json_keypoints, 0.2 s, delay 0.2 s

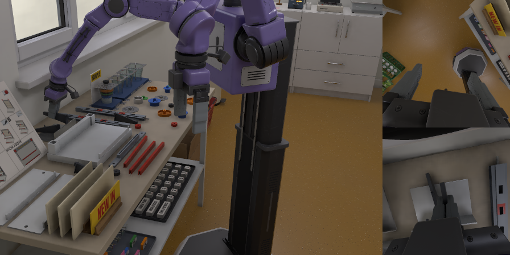R 598 -454 834, 21 -16 -96, -63 -78 0, 7. L 392 437 1145, 0 0 -100, 0 -100 0, 94. Base. Camera 759 1236 1521, -38 -83 -41, -91 41 3
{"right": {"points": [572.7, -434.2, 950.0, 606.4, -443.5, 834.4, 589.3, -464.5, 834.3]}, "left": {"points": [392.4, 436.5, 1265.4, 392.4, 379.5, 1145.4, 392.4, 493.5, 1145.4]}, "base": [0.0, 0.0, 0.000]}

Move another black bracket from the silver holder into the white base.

{"right": {"points": [566.2, -369.3, 1005.8, 586.6, -373.4, 887.2, 581.9, -393.1, 888.8]}, "left": {"points": [392.0, 436.6, 1265.5, 392.0, 379.6, 1145.5, 392.1, 493.6, 1145.5]}, "base": [0.1, 0.0, 0.000]}
